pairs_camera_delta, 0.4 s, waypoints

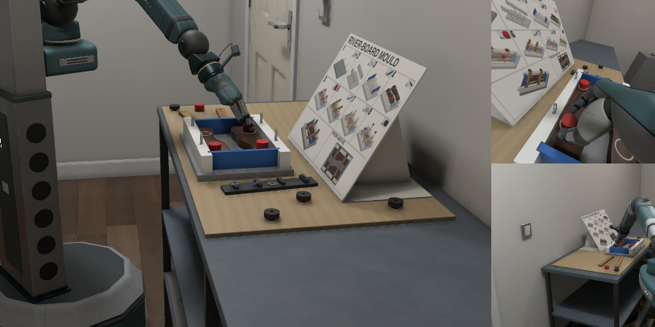R 6 -97 1674, 48 79 38, 20 33 -92, 21, tips 15 22 125, 15 72 126, 6 43 70. Base. Camera 1405, 2 -94 -34

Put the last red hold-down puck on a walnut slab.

position x=+0 y=-2 z=-1 grip=-1 thumb thumb_x=+0 thumb_y=+0 thumb_z=+0 index index_x=+0 index_y=+0 index_z=+0 middle middle_x=+0 middle_y=+0 middle_z=+5 | base forward=+0 left=+0 turn_left=+0.0
